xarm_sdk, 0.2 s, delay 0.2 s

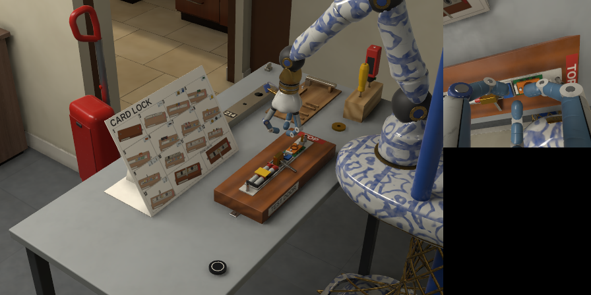R 394 118 115, 3 2 -100, -69 -73 -3, 24, tips 0 -22 132, 16 10 132, -17 10 132. Base. Camera -428 1508 1151, 50 -66 -56, -79 -61 0
arm.set_servo_cartesian([393.9, 117.8, 115.1, -178.1, -0.5, -43.4])
arm.set_gripper_position(145)
arm.move_thumb(0.0, -22.1, 132.5)
arm.move_index(16.4, 9.7, 132.2)
arm.move_middle(-16.7, 9.7, 132.2)
base.move(0.0, 0.0, 0.0)

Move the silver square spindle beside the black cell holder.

arm.set_servo_cartesian([316.4, 173.5, 99.7, -179.6, 0.1, -32.0])
arm.set_gripper_position(144)
arm.move_thumb(0.0, -20.1, 132.5)
arm.move_index(17.4, 9.7, 132.2)
arm.move_middle(-17.7, 9.7, 132.2)
